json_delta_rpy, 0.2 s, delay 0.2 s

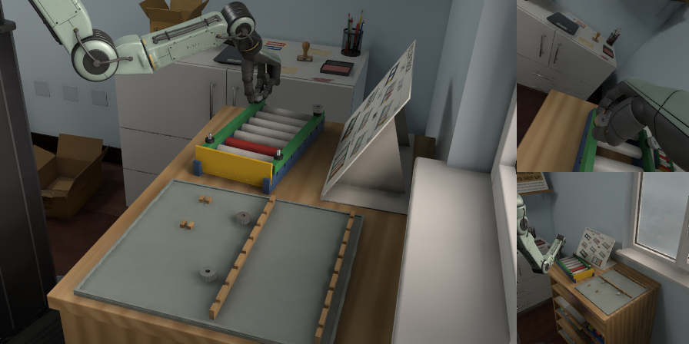R 385 523 86, 0 0 -100, 4 100 0, 27, tips 20 31 149, 30 76 150, 9 77 150, -13 48 79. Base. Camera 1153 -719 668, -45 74 -49, 84 54 4

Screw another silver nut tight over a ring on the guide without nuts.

{"arm": {"position": {"x": -0.6, "y": -0.5, "z": 0.1}, "grip": 0.05, "thumb": {"thumb_x": 2.1, "thumb_y": 18.9, "thumb_z": -6.4}, "index": {"index_x": -1.3, "index_y": -9.5, "index_z": -3.1}, "middle": {"middle_x": 0.2, "middle_y": -8.2, "middle_z": -3.4}, "ring": {"ring_x": 0.0, "ring_y": 0.0, "ring_z": -3.2}}}
